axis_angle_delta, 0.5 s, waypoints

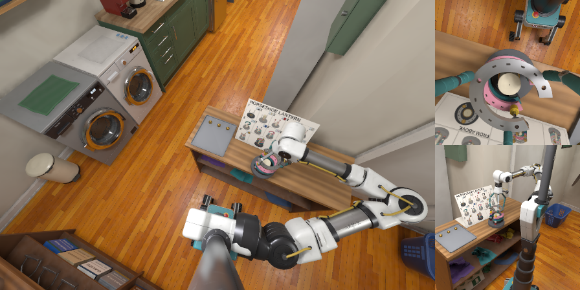R 419 -206 170, 0 0 -100, 39 92 0, 122, tips 0 -65 199, 59 35 200, -59 35 200. Base. Camera 58 6 1013, 40 11 -91, 25 -97 -1

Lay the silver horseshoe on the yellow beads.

position: 0.0 -0.1 -1.3; rotation: -0.92 0.38 -0.07 0.1; gripper: 10.7; thumb: 0.0 2.2 0.0; index: -3.1 -1.8 -0.1; middle: 3.0 -1.8 -0.1
base: 0.0 0.0 0.0
